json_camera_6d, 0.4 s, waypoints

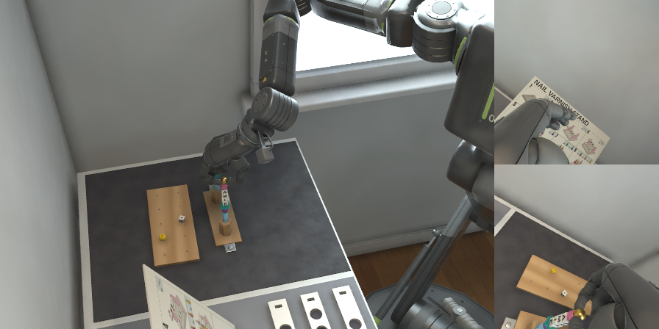R -50 43 1272, 1 71 70, -100 -1 2, 2, tips 18 34 106, 18 57 108, 7 45 62, -10 43 56, -22 41 51. L 228 217 773, -64 -40 65, 76 -47 45, 96, tips 15 12 123, 21 -106 124, 4 -106 125, -13 -107 122, -28 -104 102. Base. Camera 1088, 0 -71 -71
{"right": {"position": [-0.050, 0.043, 1.272], "rotation": [-0.018, 0.703, -0.711, -1.000, -0.006, 0.020], "gripper": 0.002, "thumb": [0.018, 0.034, 0.106], "index": [0.018, 0.057, 0.108], "middle": [0.007, 0.045, 0.062], "ring": [-0.010, 0.043, 0.056], "little": [-0.022, 0.041, 0.051]}, "left": {"position": [0.228, 0.217, 0.773], "rotation": [-0.125, -0.784, -0.608, 0.759, -0.470, 0.450], "gripper": 0.096, "thumb": [0.015, 0.012, 0.123], "index": [0.021, -0.106, 0.124], "middle": [0.004, -0.106, 0.125], "ring": [-0.013, -0.107, 0.122], "little": [-0.028, -0.104, 0.102]}, "base": [0.000, 0.000, 0.000]}

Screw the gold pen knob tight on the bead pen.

{"right": {"position": [-0.049, 0.042, 1.273], "rotation": [-0.775, 0.451, -0.443, -0.632, -0.548, 0.548], "gripper": 0.000, "thumb": [0.018, 0.040, 0.103], "index": [0.019, 0.050, 0.104], "middle": [0.007, 0.045, 0.062], "ring": [-0.010, 0.043, 0.056], "little": [-0.021, 0.041, 0.051]}, "left": {"position": [0.228, 0.218, 0.773], "rotation": [-0.125, -0.784, -0.609, 0.759, -0.470, 0.450], "gripper": 0.096, "thumb": [0.015, 0.012, 0.123], "index": [0.021, -0.106, 0.124], "middle": [0.004, -0.106, 0.125], "ring": [-0.013, -0.107, 0.122], "little": [-0.028, -0.104, 0.102]}, "base": [0.000, 0.000, 0.000]}
